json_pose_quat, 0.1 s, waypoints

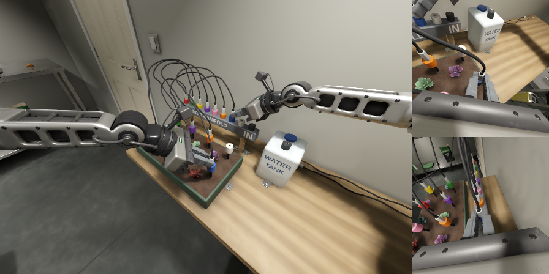R 589 -109 160, 52 61 -59, 77 -64 2, 11. L 384 -5 133, 15 -76 -63, -98 -18 -2, 12. Base. Head 0 40. Camera 120 1 437, 77 0 -64, 0 -100 0
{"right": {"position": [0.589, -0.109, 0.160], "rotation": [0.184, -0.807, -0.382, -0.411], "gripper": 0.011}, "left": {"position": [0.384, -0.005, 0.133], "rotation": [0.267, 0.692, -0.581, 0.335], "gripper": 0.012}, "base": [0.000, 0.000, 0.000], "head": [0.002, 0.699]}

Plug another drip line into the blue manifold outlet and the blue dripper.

{"right": {"position": [0.588, -0.110, 0.148], "rotation": [0.176, -0.820, -0.386, -0.384], "gripper": 0.000}, "left": {"position": [0.384, -0.004, 0.124], "rotation": [0.258, 0.702, -0.586, 0.312], "gripper": 0.000}, "base": [0.000, 0.000, 0.001], "head": [0.003, 0.700]}
